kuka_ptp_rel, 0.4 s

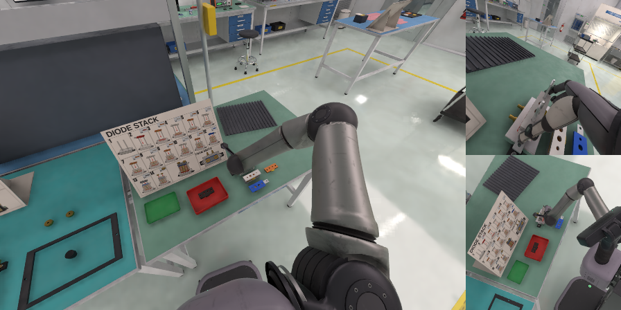R joints 110 33 32 108 50 69 0, 528 -212 72, 46 9 -88, 19 -98 0, 59, tips 13 -9 104, 13 88 104, 6 37 53, -9 36 47. Torso joints 808. Base. Head -18 52. Camera 123 -25 673, 58 -19 -79, -31 -95 0

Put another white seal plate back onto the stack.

PTP_REL {A1 -0.01, A2 -0.05, A3 0.03, A4 -0.01, A5 0.04, A6 0.05, A7 0.00}
GRIP(59.6)
SET_thumb({thumb_x 0.0, thumb_y -0.9, thumb_z -0.2})
SET_index({index_x 0.0, index_y 1.2, index_z -0.7})
